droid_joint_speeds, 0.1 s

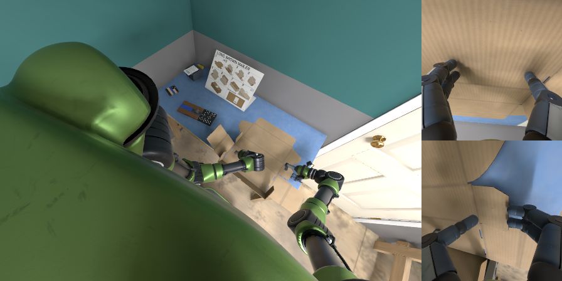R joints 15 21 52 55 -93 69, 555 -211 878, 0 30 -95, 0 -95 -30, 45, tips 0 -30 129, 12 32 132, -12 32 132. L joints -36 2 81 -39 -96 -48, 454 58 869, 27 -3 -96, 0 100 -3, 117, tips 0 68 145, 12 -66 146, -12 -65 147. Torso joints 794. Base. Camera 78 38 1778, 33 28 -90, 64 -77 0

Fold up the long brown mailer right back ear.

[-0.06, -0.09, 0.30, 0.03, -0.07, 0.21, 0.77, 0.000, 0.000, 0.000, 0.000, 0.000, 0.000, 0.000, 0.000, 0.000, 0.00, 0.00, 0.00, 0.00, 0.00, 0.00, 0.09, 0.000, 0.000, 0.000, 0.000, 0.000, 0.000, 0.000, 0.000, 0.000, 0.000, 0.000, 0.000, 0.00]
